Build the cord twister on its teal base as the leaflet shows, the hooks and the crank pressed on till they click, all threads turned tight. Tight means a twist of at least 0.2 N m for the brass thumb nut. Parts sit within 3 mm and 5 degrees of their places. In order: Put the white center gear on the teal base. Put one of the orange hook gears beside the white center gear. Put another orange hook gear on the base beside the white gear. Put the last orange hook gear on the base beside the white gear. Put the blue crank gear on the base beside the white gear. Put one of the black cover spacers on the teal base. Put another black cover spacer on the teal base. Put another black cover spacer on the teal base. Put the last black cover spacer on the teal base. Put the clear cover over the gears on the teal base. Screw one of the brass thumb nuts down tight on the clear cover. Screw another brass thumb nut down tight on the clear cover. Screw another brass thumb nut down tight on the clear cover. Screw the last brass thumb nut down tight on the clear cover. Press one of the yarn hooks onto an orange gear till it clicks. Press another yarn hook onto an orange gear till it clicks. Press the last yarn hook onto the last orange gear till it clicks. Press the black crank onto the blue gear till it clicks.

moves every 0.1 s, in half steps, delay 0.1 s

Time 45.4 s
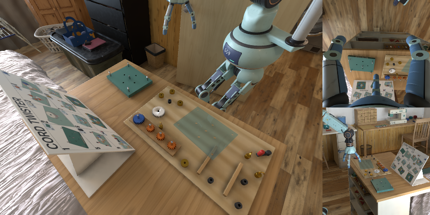C551 R523568426500600500535500406142t500418647i571541647m429541647e594461450

hold
B503501504
B511503515
B522507530
B533511545
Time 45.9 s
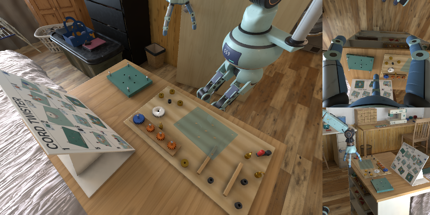C551 R522567422500600500538500408142t500418647i571541647m429541647e593461448

B541515556
B546517564
B550518569
B551519572
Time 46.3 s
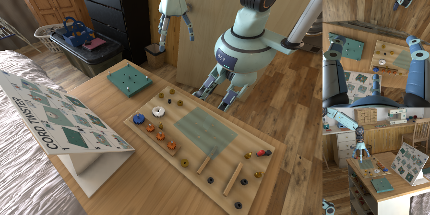C551 R515568386500600500556500417142t500418647i571541647m429541647e579461425

B550519571
B547518566
B540515556
B532511545
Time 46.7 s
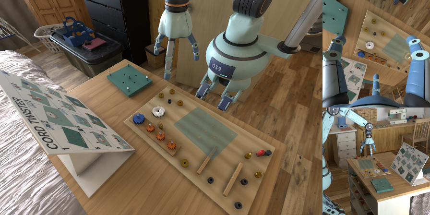C551 R516568353500600501570500429142t500418647i571541647m429541647e572461406

B523507532
B512504517
hold
hold
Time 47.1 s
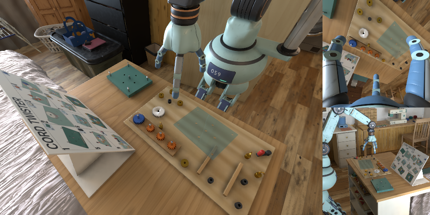C551 R518568338500600501576500435142t500418647i571541647m429541647e570461394

hold
hold
hold
hold
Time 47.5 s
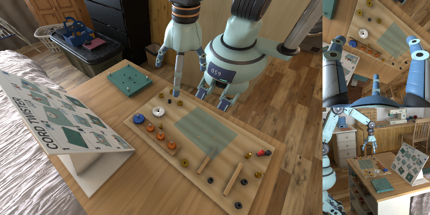C551 R518568339500600500576500434142t500418647i571541647m429541647e570461394

hold
R495500502t500505500i495497500m505497500
R488500503500502500500t500512500i490494500m510494500
R481500507t500511500i490494500m510494500
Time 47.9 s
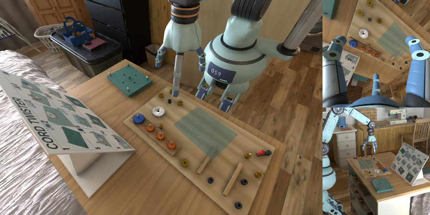C551 R517568340500600500575500434135t500424647i565537647m435538647e569462394

R476500509500502500500t500509499i491495499m509495499
R470500512500502500500t500506500i491495500m509495500
R465500512500504500500t500505500i490495500m510495500
R463504513t500506500i490494500m510494500
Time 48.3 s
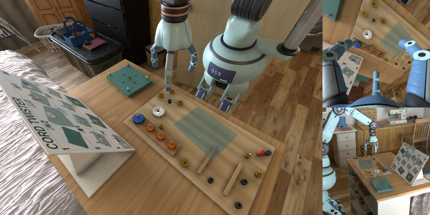C551 R511568342501600500574500432109t500435647i553531647m447531647e566463394

R465512512500502500500t500507500i490494500m510494500
R471522510499504502500t500508500i490494500m510494500
R477530507t500508500i490494500m510494500
R482536505500502500500t500508500i490494500m510494500
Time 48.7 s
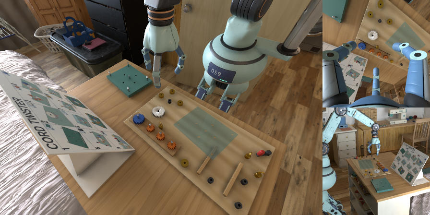C551 R505571344500600500572500431088t500443647i543525647m457525647e563464393

R487538505500504500500t500509500i496497500m504498500
R489540504t500509500i496498500m504498500
R492538503501502503500t500511500
R494540504499504502500t500508499i486492497m514492497
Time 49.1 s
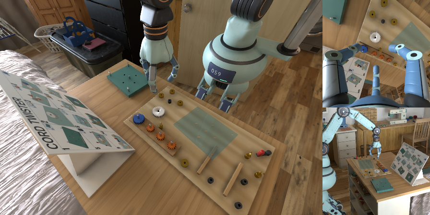C551 R502580345501600500571500430069t500454647i536520647m464521647e558468390

R495540502500504500500t500504500i499500500m501499500
R495540502t500502500i502501500
R496540500500502500500
R497542501500504500500
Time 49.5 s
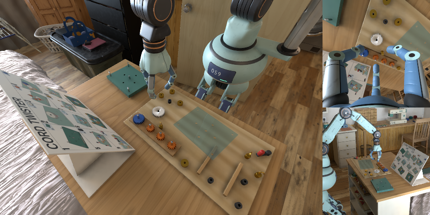C551 R501588345500600500570500428060t500460647i532519646m467519647e555471387

R497542501499504502500m499501500
R497540501
R499538502500502500500
R499538502500504500500
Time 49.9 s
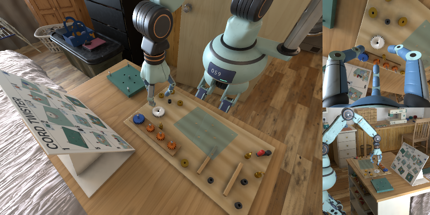C551 R500599345500600500568500426062t500461647i534519646m466520647e550476384

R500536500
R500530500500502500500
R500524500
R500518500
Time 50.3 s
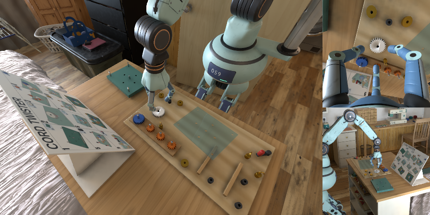C551 R500605345500600500566500425062t500461647i534519646m466520647e548478382

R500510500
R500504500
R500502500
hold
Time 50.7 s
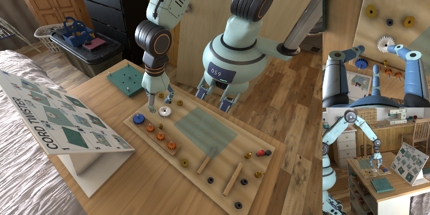C551 R500607345500600500566500425062t500461647i534519646m466520647e547480381

hold
R513500500t500501500i499499500m502499500
R530500501i500500501m501500500
R544500501i500500501
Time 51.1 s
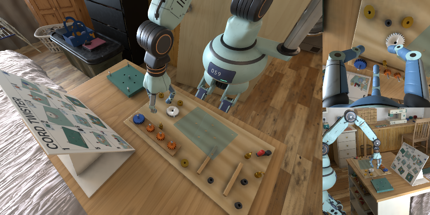C551 R503607346500600500566500425061t500461647i534519647m467519647e548478381

R551500500i500501500
R542500500i500500499
R525500499m499500500
R512502499
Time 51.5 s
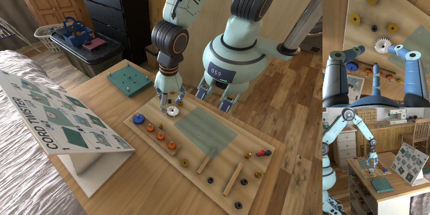C551 R512607345500600500566500425061t500462647i534519646m467520647e552476381

hold
hold
R502500501
R504500500
R510502498
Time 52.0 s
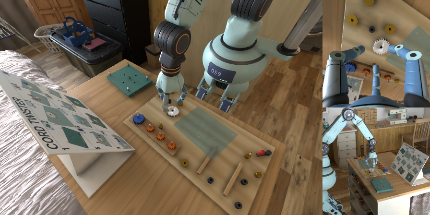C551 R512607346500600500566500425061t500462647i534519646m466520647e552476381

R510502498
R510502498
R511502496
R508504497
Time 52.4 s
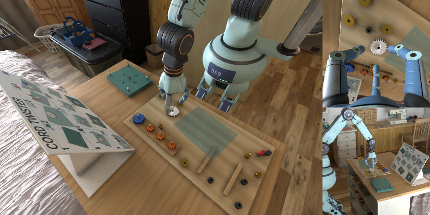C551 R515608345500600500566500425061t500462647i534519646m466520647e553475381

R504508500
R502512501
R500512500
R500510500
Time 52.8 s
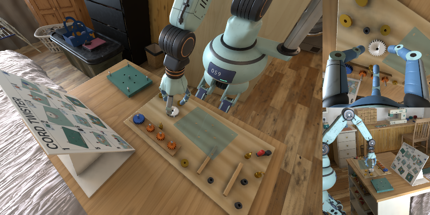C551 R516609345500600500566500425061t500462647i534519646m466520647e553476380

R500510500
R500512500
R500512500
R500510500
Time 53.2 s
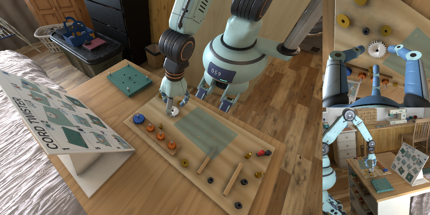C551 R516612345500600500566500425061t500462647i534519646m466520647e552477379

R500510500
R500512500
R500512500
R500510500
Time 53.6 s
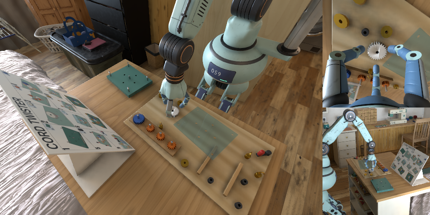C551 R516614345500600500566500425061t500462647i534519646m466520647e551479378

R500510500
R500512500
R500512500
R500510500
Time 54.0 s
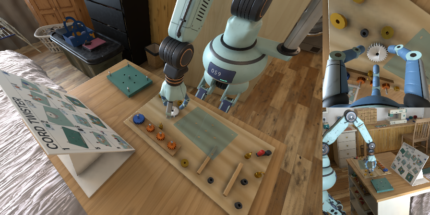C551 R516617345500600500566500425061t500462647i534519646m466520647e549481377

R500510500
R500512500
R498512499
R500510500
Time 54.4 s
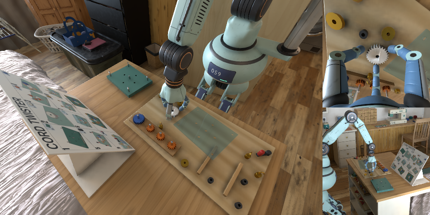C551 R515620345500600500566500425061t500462647i534519646m466520647e548482376

R500500500
Ri500500501
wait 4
Rt500501500i499499500m501499500
R501500503t500505500i495497500m505497500
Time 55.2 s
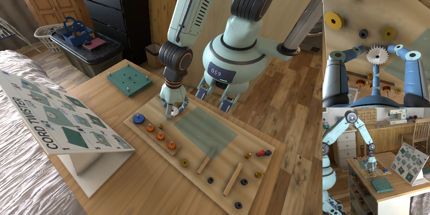C551 R515619345500600500566500425061t500462647i534519647m466519647e548482376

hold
Rt500505500i495497500m505497500
Rt500505500i495497500m505497500
Rt500505500i495497500m505497500
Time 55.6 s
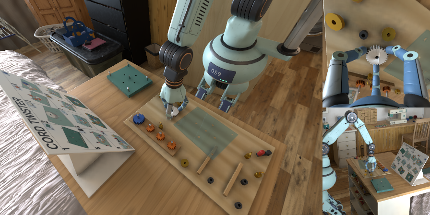C551 R516619345500600500566500425049t500468647i529516647m471516647e548482376

Rt500505500i499500500m500501500
Rt500501500i497499499m503499499
Rt500506498i490495497m510495497
Rt500510496i484491494m517490494
Rt500513495i481489492m519489492
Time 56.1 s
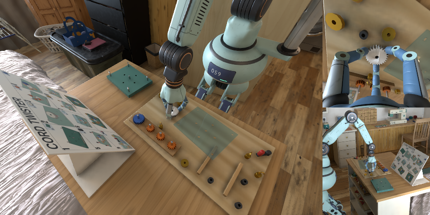C551 R516619345500600500566500425045t500471646i527516647m473515647e548482376

R500494500
R500482500i482490493
R500466500i482491493m518491493
R497450501
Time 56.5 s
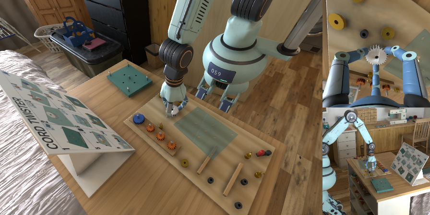C551 R516617345500600500566500425044t500471646i527515647m473515647e549481377

R486440515
R468434534
R450446554
R433466570
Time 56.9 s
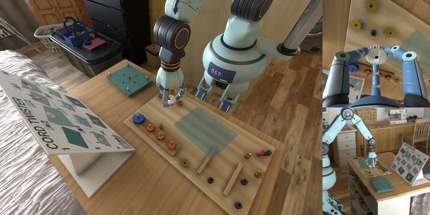C551 R509603352500600500566500425044t500472646i527515647m473515647e553472386

R425484579500500500500
R423494583
R423500583
R424502581
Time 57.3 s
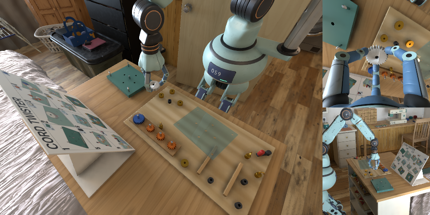C551 R494600367501600499566499425044t500472646i527515647m473515647e548473392

R423502583
R422500585
R424504581
R429508575
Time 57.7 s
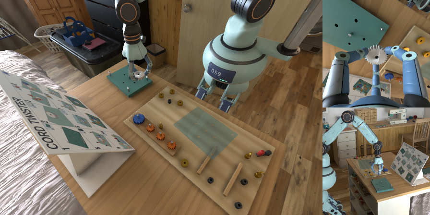C551 R477601385501600499566499425044t500472646i527515647m473515647e539477399

R441516563
R455524547
R472528531
R487526514
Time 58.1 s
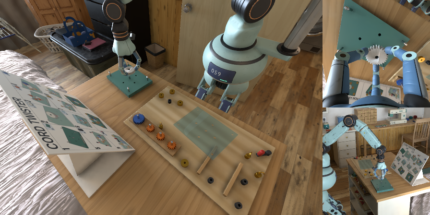C551 R465606398501600499566499425044t500472646i527515647m473515647e529484406

R496518503
R500508500
hold
hold
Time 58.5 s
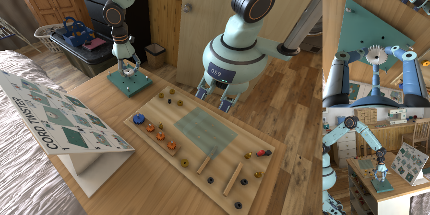C551 R464608399500600500566500425044t500472646i527515647m473515647e528486406

R500502500
R499504497
R497508496
R498510499
R500510500i481492493m519492493
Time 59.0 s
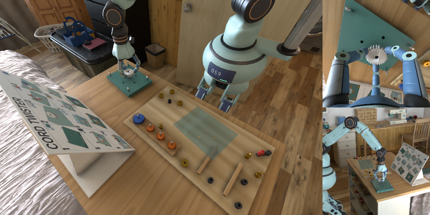C551 R464609398500600500566500425044t500472646i527515647m473515647e527486405

R500510500
R500512500
R500512500
R500510500
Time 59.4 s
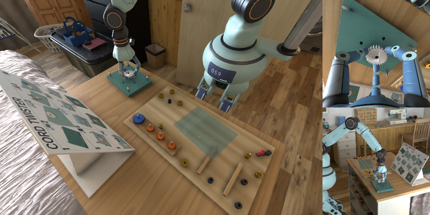C551 R464612398500600500566500425044t500472646i527516647m473515647e526488405

R500510500
R500510500
R500510500
R500510500
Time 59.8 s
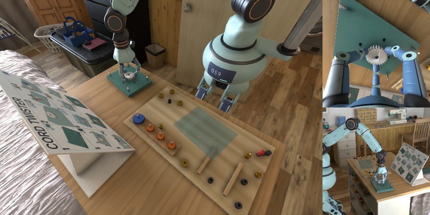C551 R464614398500600500566500425044t500472646i527516647m473515647e525489405

R500512500
R500512500
R500510500
R500508500
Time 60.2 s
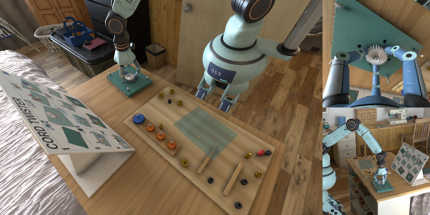C551 R464616398500600500566500425044t500472646i527516647m473515647e524490405

R500500500
hold
hold
hold
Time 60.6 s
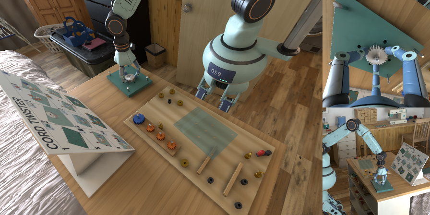C551 R464617398500600500566500425044t500472646i527516647m473516647e524491405

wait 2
Rt500510496i484493494m516493494
R500498500t500504499i493497498m507497498
Rt500499500i501500500m499500500
R500496500t500497500i502501500m498501500
R500488500t500495500i504502500m496502500
R501476498t500492500i505503500m495503500
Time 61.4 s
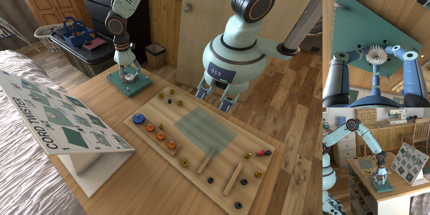C551 R464616398500600500566500425049t500469646i529517647m471517647e524490405

R503458495i504502500
R505446485500502500500t500506501i494497500m507497500
R515446459500506500500t500511501i489494500m511494500
R527454429500510500500t500512500i489494500m511494500
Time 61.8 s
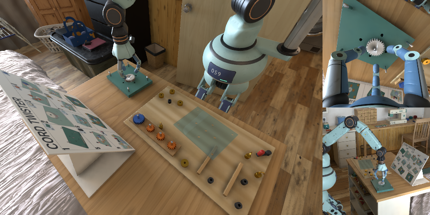C551 R466605394500600500565500424046t500470647i528516647m473516647e530484404

R535470408500516500500t500512500i489494500m511493500
R538486396500520500500t500506500i495497500m505497500
R541496391500522500500t500505500i495497500m506497500
R540500393498522499500t500504498i496498498m505498498
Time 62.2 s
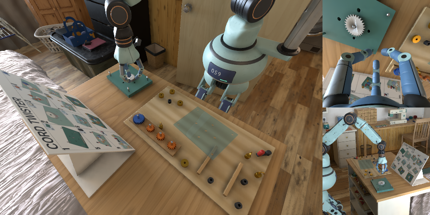C551 R474601372499600500553501415025t500480647i518511647m482510647e537481394

R541500391498522499500t500508497i491495496m510495496
R540500393498524499500t500501500i499499500m501499500
R541500391498524499500t500498501
R541502391498524499500
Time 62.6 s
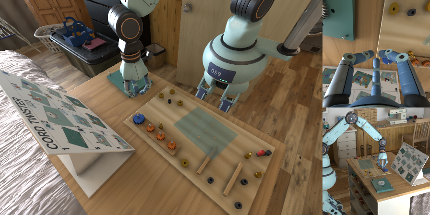C551 R483601348499600500537501407017t500483646i515508646m486508646e541482384

R540502397498522499500i501501501
R536504406498520499500
R529508421498518499500
R522514440498512499500
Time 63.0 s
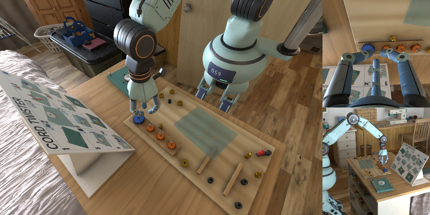C551 R491602328499600500522501403019t500482646i516509647m485509647e544487374

R514518462498506499500
R506520483
R503512495
hold
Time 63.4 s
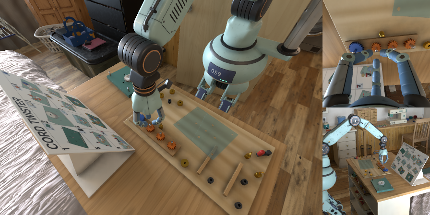C551 R493605323500600500520500402019t500482646i516509647m485509647e544490371

R500500500
hold
R500502500500502500500
R502508501500512500500
R504518502500520500500
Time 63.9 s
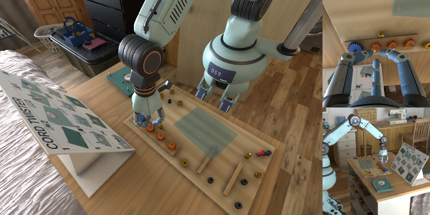C551 R494605322500600500519500402019t500482646i516509647m485509647e544490371

R502526501500516500500
R500530500
R500526500
R500516500
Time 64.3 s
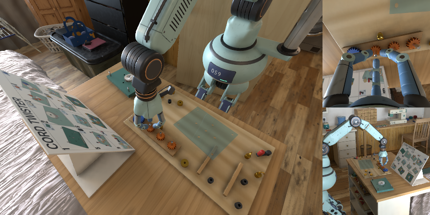C551 R494611323500600500509500400019t500482646i516509647m485509647e543492370

R500508500
hold
hold
hold
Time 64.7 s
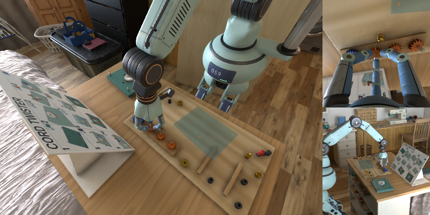C551 R494613323500600500509500400019t500482646i516509647m485509647e542494369

Rt500505500i495497500m505497500
hold
Rt500505500i495497500m505497500
Rt500505500i495497499m505497499
Rt500505500i495497499m505497499
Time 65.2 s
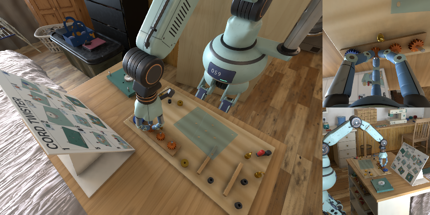C551 R494613323500600500509500400009t500487646i511506647m490506647e542494369

Rt500503500i495497500m501500500
Rt500501499i499499499m502499499
Rt500505497i494496496m508495495
Rt500508496i491495494m512493493
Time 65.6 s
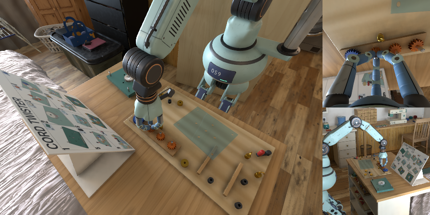C551 R494613323500600500509500400005t500489647i508505647m491506647e542494369

Rt500508496m511493494
R500494500m510494494
R502482501
R501464503m509494494
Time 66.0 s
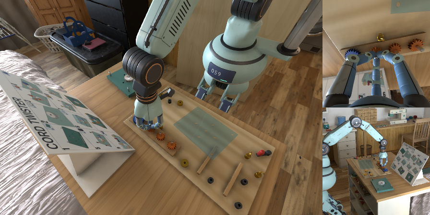C551 R494611323500600500509500400003t500490646i508504646m492505647e542493370

R498446504
R489438519500498500500
R475438548500494500500
R461450577501488498500
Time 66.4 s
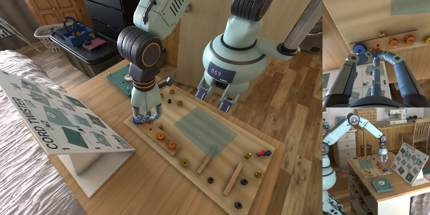C551 R492600326499600500510500401003t500490646i508505646m492505646e545487373

R448470595501486498500
R443488606502484501500
R443496606502482501500
R445500607502480501500t500508496i490495494m509493494
